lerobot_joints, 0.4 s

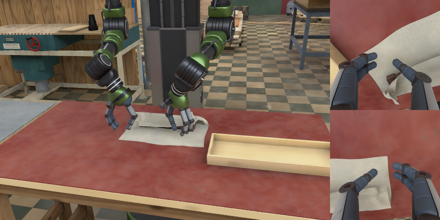R joints -12 -13 96 38 -78 95, 364 -95 50, 0 -3 -100, 2 -100 3, 34, tips 0 -26 146, 12 25 146, -12 25 146. L joints -9 -11 94 34 -99 66, 348 123 49, 3 3 -100, -55 -84 -4, 34, tips 0 26 145, 12 -25 147, -12 -26 147. Torso joints 804. Base. Camera 1288 367 559, -87 -27 -41, -28 96 -5
{"right_j1.pos": -12.5, "right_j2.pos": -12.7, "right_j3.pos": 96.1, "right_j4.pos": 38.2, "right_j5.pos": -77.7, "right_j6.pos": 94.9, "right_grip.pos": 27, "right_thumb_x.pos": 0.0, "right_thumb_y.pos": -25.8, "right_thumb_z.pos": 145.6, "right_index_x.pos": 11.5, "right_index_y.pos": 25.0, "right_index_z.pos": 146.4, "right_middle_x.pos": -11.5, "right_middle_y.pos": 25.4, "right_middle_z.pos": 146.2, "left_j1.pos": -8.7, "left_j2.pos": -10.7, "left_j3.pos": 94.3, "left_j4.pos": 34.3, "left_j5.pos": -99.2, "left_j6.pos": 66.2, "left_grip.pos": 27, "left_thumb_x.pos": 0.0, "left_thumb_y.pos": 25.8, "left_thumb_z.pos": 145.1, "left_index_x.pos": 11.5, "left_index_y.pos": -25.4, "left_index_z.pos": 146.5, "left_middle_x.pos": -11.5, "left_middle_y.pos": -25.6, "left_middle_z.pos": 146.5, "t1.pos": 804.4, "forward.pos": 0.0, "left.pos": 0.0, "turn_left.pos": 0.0}

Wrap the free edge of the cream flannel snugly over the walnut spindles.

{"right_j1.pos": -14.8, "right_j2.pos": -12.2, "right_j3.pos": 95.4, "right_j4.pos": 38.2, "right_j5.pos": -76.1, "right_j6.pos": 96.6, "right_grip.pos": 27, "right_thumb_x.pos": 0.0, "right_thumb_y.pos": -25.9, "right_thumb_z.pos": 145.6, "right_index_x.pos": 11.5, "right_index_y.pos": 25.2, "right_index_z.pos": 146.3, "right_middle_x.pos": -11.5, "right_middle_y.pos": 25.5, "right_middle_z.pos": 146.1, "left_j1.pos": 0.3, "left_j2.pos": -12.8, "left_j3.pos": 96.0, "left_j4.pos": 36.4, "left_j5.pos": -93.4, "left_j6.pos": 74.2, "left_grip.pos": 27, "left_thumb_x.pos": 0.0, "left_thumb_y.pos": 26.7, "left_thumb_z.pos": 145.2, "left_index_x.pos": 11.5, "left_index_y.pos": -25.3, "left_index_z.pos": 146.6, "left_middle_x.pos": -11.5, "left_middle_y.pos": -25.5, "left_middle_z.pos": 146.6, "t1.pos": 804.4, "forward.pos": 0.0, "left.pos": 0.0, "turn_left.pos": 0.0}
